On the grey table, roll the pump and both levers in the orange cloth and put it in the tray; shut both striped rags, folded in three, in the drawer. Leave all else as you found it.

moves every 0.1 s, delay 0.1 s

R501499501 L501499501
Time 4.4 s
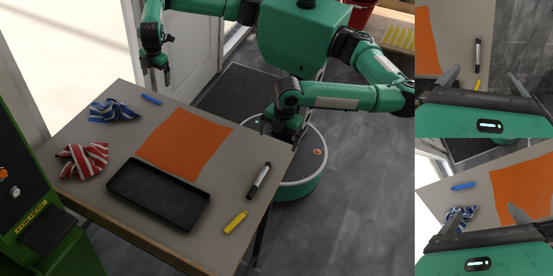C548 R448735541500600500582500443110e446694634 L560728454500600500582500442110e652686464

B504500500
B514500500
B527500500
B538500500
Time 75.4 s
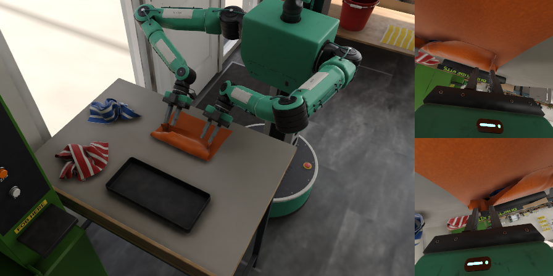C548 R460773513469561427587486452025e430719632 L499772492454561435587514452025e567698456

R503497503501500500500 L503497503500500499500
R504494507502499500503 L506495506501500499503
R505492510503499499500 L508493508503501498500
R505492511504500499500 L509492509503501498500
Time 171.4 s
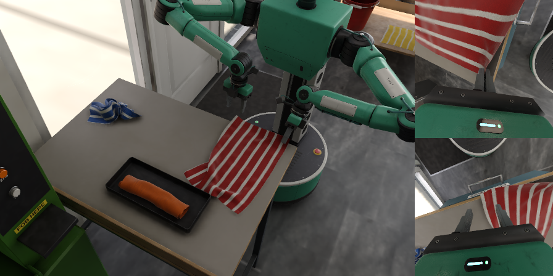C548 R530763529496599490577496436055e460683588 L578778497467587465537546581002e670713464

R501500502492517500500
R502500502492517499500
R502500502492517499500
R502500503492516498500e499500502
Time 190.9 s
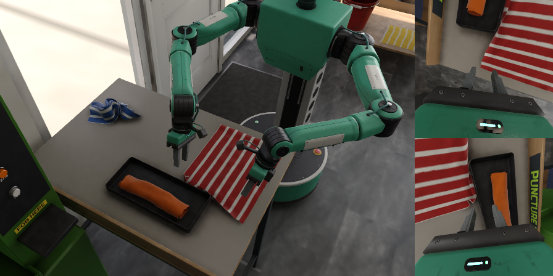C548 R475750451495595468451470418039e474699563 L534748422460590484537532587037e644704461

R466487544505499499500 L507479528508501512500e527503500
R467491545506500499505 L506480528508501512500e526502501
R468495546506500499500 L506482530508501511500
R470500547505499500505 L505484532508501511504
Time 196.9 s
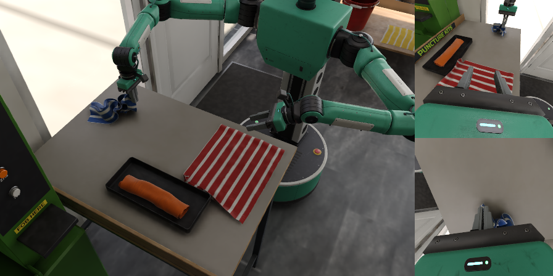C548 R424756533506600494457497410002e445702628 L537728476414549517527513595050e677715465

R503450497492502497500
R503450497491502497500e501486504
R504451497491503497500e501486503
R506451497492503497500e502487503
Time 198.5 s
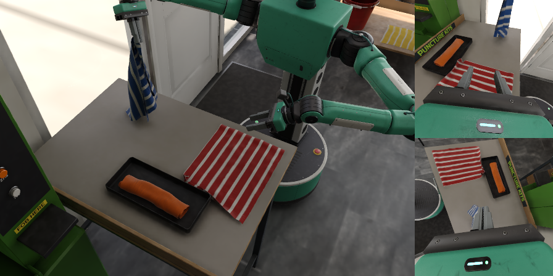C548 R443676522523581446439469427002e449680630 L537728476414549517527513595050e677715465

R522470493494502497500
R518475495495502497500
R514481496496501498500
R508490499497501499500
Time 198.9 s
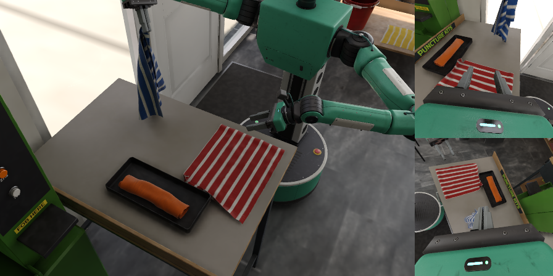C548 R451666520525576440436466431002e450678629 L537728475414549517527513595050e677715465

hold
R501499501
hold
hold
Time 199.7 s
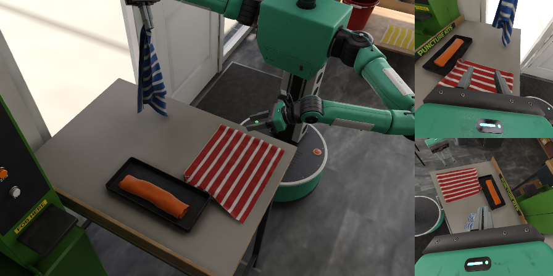C548 R453663519525574438435465432002e450677629 L537728475414549517527513595050e677715465

hold
hold
hold
hold
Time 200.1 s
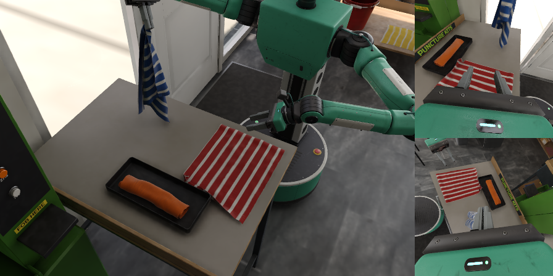C548 R453663519525574438435465432002e450677629 L537728475414549517527513595050e677715465

hold
hold
hold
hold
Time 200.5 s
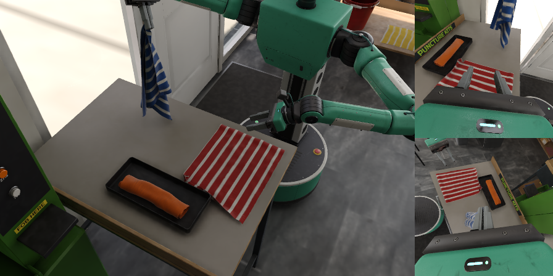C548 R453663519525574438435465432002e450677629 L537728475414549517527513595050e677715465

hold
hold
hold
hold
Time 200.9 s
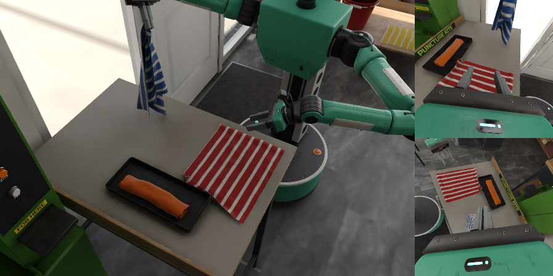C548 R453663519525574438435465432002e450677629 L537728475414549517527513595050e677715465

hold
hold
hold
hold
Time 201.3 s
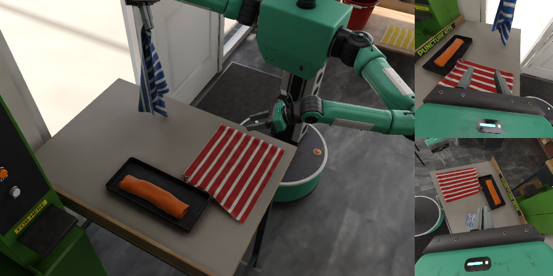C548 R453663519525574438435465432002e450677629 L537728475414549517527513595050e677715465

hold
hold
hold
hold
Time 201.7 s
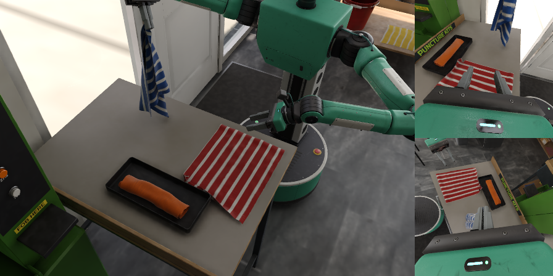C548 R453663519525574438435465432002e450677629 L537728475414549517527513595050e677715465

hold
hold
hold
hold
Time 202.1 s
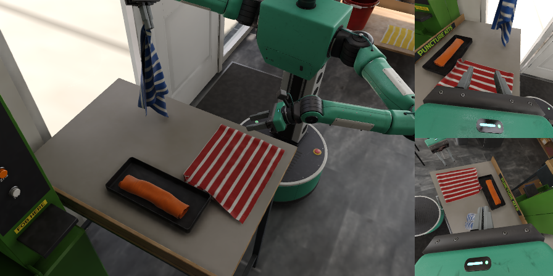C548 R453663519525574438435465432002e450677629 L537728475414549517527513595050e677715465

hold
hold
hold
hold
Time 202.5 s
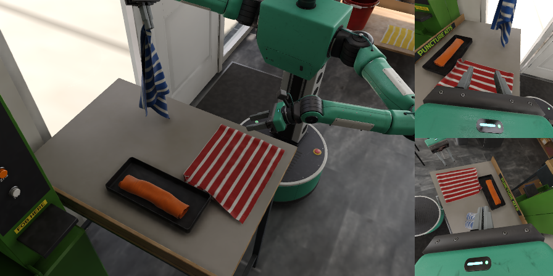C548 R453663519525574438435465432002e450677629 L537728475414549517527513595050e677715465

hold
hold
hold
hold
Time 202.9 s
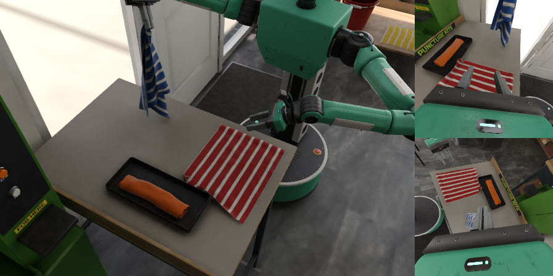C548 R453663519525574438435465432002e450677629 L537728475414549517527513595050e677715465

hold
hold
hold
hold
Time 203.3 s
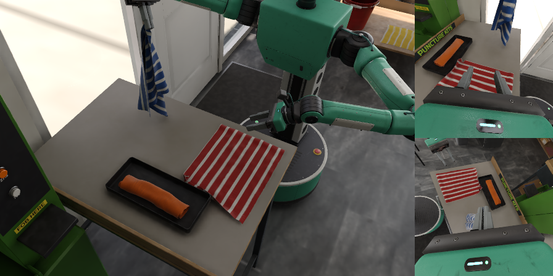C548 R453663519525574438435465432002e450677629 L537728475414549517527513595050e677715465

hold
hold
hold
hold
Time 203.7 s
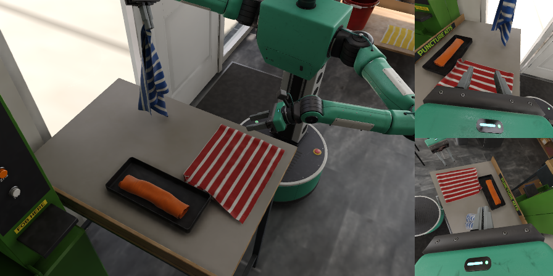C548 R453663519525574438435465432002e450677629 L537728475414549517527513595050e677715465

hold
hold
hold
hold
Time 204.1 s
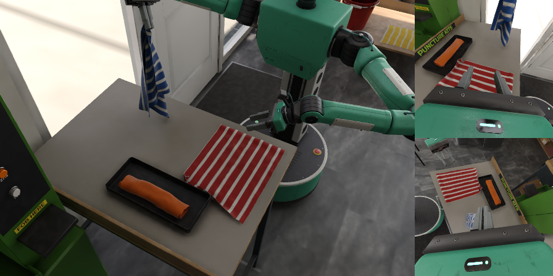C548 R453663519525574438435465432002e450677629 L537728475414549517527513595050e677715465

hold
hold
hold
hold
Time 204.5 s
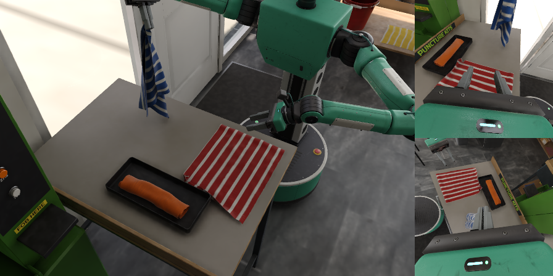C548 R453663519525574438435465432002e450677629 L537728475414549517527513595050e677715465

hold
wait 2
R502498501500496503500 L496499504501501501500
R502497500499492507500 L490499507502501503500
R503496499499489510500 L486499509503501504500
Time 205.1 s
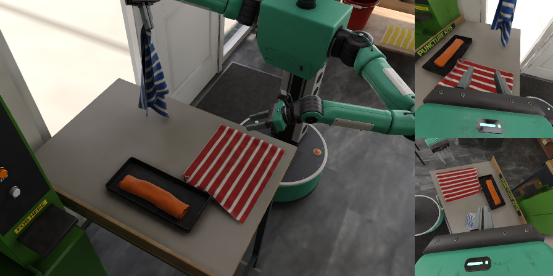C548 R453663519525575439439463430002e450677628 L536728476414547519527512595050e675716465

R504496499499487512500 L484499510503501504500
R505495499499485512500 L483499510503501504500
R504495500499485512500 L482499511503502504500
R504495499499485512500 L482499511503502504500
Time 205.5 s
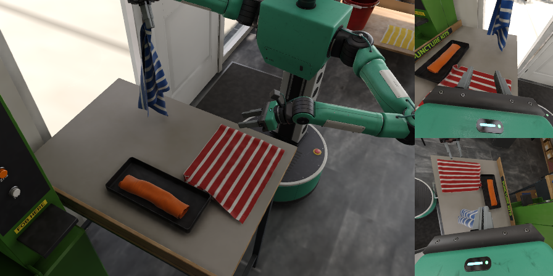C548 R454662518524578442461453421002e451675624 L528728480412542522528510595050e668719464

R504496499499485512500 L482499512503501505500
R504496500499485512500e504492492 L482499512503501505500
R504496500499485511500 L481500512503502504500
R504495499499485511500 L480499512503502504500
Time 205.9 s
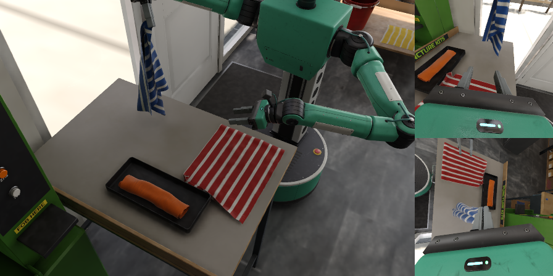C548 R455660518523581446488448416002e453672621 L520728485410535526530507595050e661722463

R504496499500484511500 L480499512503502505500e480508499
R504496499500484511500 L482499511503502504500
R505497499499484511500 L484499511503502504500
R504497500499484510500 L485499510502502503500
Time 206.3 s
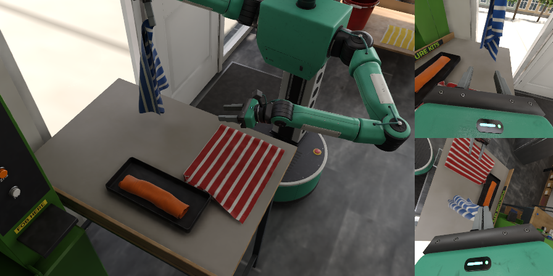C548 R457659517522584451516447417002e454671617 L511728489409528530533505594050e653725462

R504497500499484510500 L485500510502502503500
R504497499499484510500 L485499510502502503500
R504497499500484510500 L485499509502502503500
R504496499500484509500 L486498510502502503500
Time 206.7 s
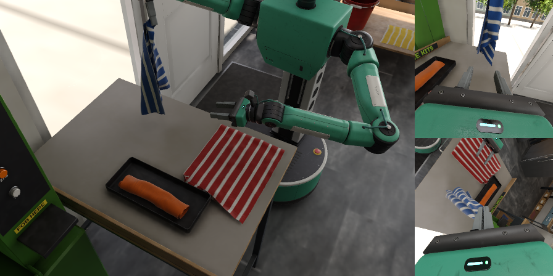C548 R458658516521586454540449424002e455670614 L505728493409524534535503593050e647729463

R504496499499484509500 L486499510502502502500
R504497500499485508500 L487499509502502502500
R504498500500487507500 L488499508501503502500
R503498500500490505500 L491499506501502502500
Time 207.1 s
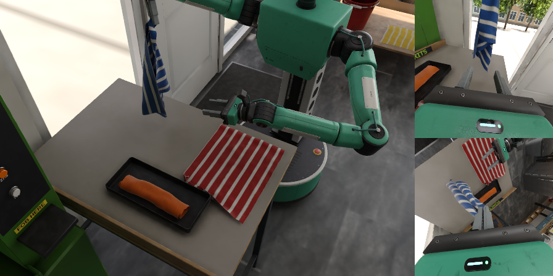C548 R459657516520589458565456438002e456668610 L498728497409519538539502592050e638734464

R503498499500492504500 L494499505
R502498500500495503500
L500499502
R502499501 L501499501
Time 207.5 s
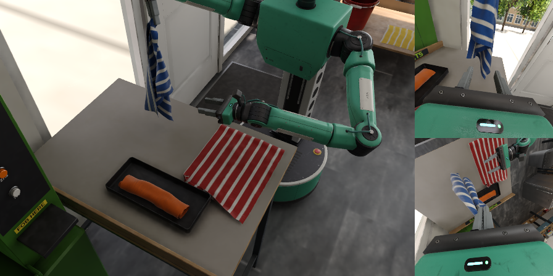C548 R459657515519590460573460444002e457668609 L495728498410518539540502592050e636735465

hold
hold
hold
hold
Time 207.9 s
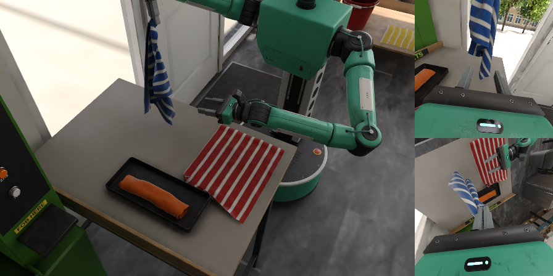C548 R459657515519590460573460445002e457668609 L495728498410518539540502592050e636735465

hold
hold
hold
hold
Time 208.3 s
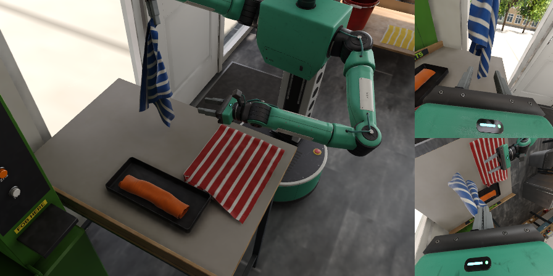C548 R459657515519590460573460444002e457668609 L495728498410518539540502592050e636735465

hold
hold
hold
hold
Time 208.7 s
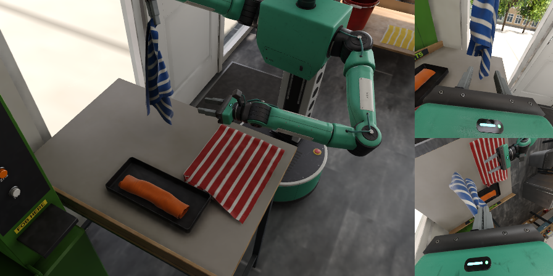C548 R459657515519590460573460444002e457668609 L495728498410518539540502592050e636735465

hold
hold
hold
hold
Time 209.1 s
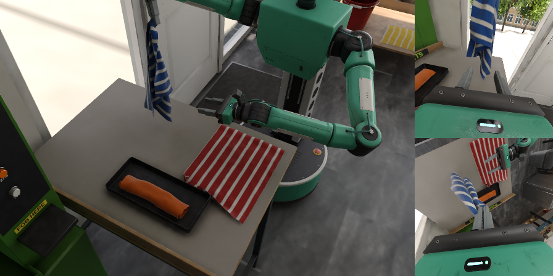C548 R459657515519590460573460444002e457668609 L495728498410518539540502592050e636735465

hold
hold
hold
hold
